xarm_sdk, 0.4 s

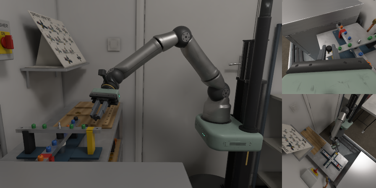R 636 362 158, 23 81 -54, 96 -27 0, 18. Base. Camera 478 1070 403, -1 -97 -23, -100 1 1
arm.set_servo_cartesian([636.2, 361.6, 157.7, 179.8, -57.4, 74.5])
arm.set_gripper_position(142)
base.move(0.0, 0.0, 0.0)

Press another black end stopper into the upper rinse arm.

arm.set_servo_cartesian([633.0, 366.4, 142.6, 180.0, -58.0, 74.9])
arm.set_gripper_position(4)
base.move(0.0, 0.1, 0.0)
